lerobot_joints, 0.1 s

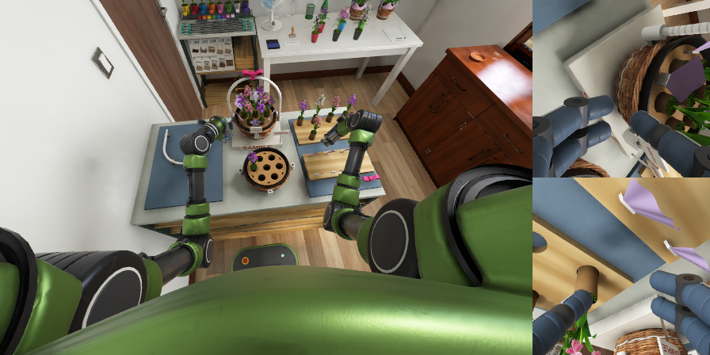R joints 24 15 103 11 -75 -155, 606 -367 134, 24 37 -90, -79 61 4, 45, tips 0 -32 146, 12 31 147, -12 31 147. L joints -6 8 112 36 -49 141, 652 85 192, 55 -26 -79, 61 -51 60, 13, tips 0 16 145, 12 -14 146, -12 -15 146. Torso joints 658. Base. Camera 96 -9 804, 45 -6 -89, -13 -99 0
{"right_j1.pos": 24.2, "right_j2.pos": 15.3, "right_j3.pos": 103.2, "right_j4.pos": 11.2, "right_j5.pos": -75.3, "right_j6.pos": -155.1, "right_grip.pos": 36, "right_thumb_x.pos": 0.0, "right_thumb_y.pos": -31.7, "right_thumb_z.pos": 145.7, "right_index_x.pos": 11.5, "right_index_y.pos": 30.6, "right_index_z.pos": 146.6, "right_middle_x.pos": -11.5, "right_middle_y.pos": 30.8, "right_middle_z.pos": 146.6, "left_j1.pos": -5.7, "left_j2.pos": 7.5, "left_j3.pos": 111.6, "left_j4.pos": 36.2, "left_j5.pos": -49.3, "left_j6.pos": 140.9, "left_grip.pos": 11, "left_thumb_x.pos": 0.0, "left_thumb_y.pos": 15.8, "left_thumb_z.pos": 145.3, "left_index_x.pos": 11.5, "left_index_y.pos": -14.4, "left_index_z.pos": 146.3, "left_middle_x.pos": -11.5, "left_middle_y.pos": -14.7, "left_middle_z.pos": 146.2, "t1.pos": 658.4, "forward.pos": 0.0, "left.pos": 0.0, "turn_left.pos": 0.0}

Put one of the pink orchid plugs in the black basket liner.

{"right_j1.pos": 30.0, "right_j2.pos": 17.9, "right_j3.pos": 96.7, "right_j4.pos": 8.5, "right_j5.pos": -69.4, "right_j6.pos": -152.9, "right_grip.pos": 36, "right_thumb_x.pos": 0.0, "right_thumb_y.pos": -31.2, "right_thumb_z.pos": 145.6, "right_index_x.pos": 11.5, "right_index_y.pos": 31.2, "right_index_z.pos": 146.6, "right_middle_x.pos": -11.5, "right_middle_y.pos": 30.9, "right_middle_z.pos": 146.5, "left_j1.pos": -5.7, "left_j2.pos": 7.5, "left_j3.pos": 111.6, "left_j4.pos": 36.1, "left_j5.pos": -49.3, "left_j6.pos": 140.9, "left_grip.pos": 11, "left_thumb_x.pos": 0.0, "left_thumb_y.pos": 16.4, "left_thumb_z.pos": 145.3, "left_index_x.pos": 11.5, "left_index_y.pos": -14.8, "left_index_z.pos": 146.4, "left_middle_x.pos": -11.5, "left_middle_y.pos": -15.1, "left_middle_z.pos": 146.4, "t1.pos": 658.4, "forward.pos": 0.1, "left.pos": -0.1, "turn_left.pos": 0.0}
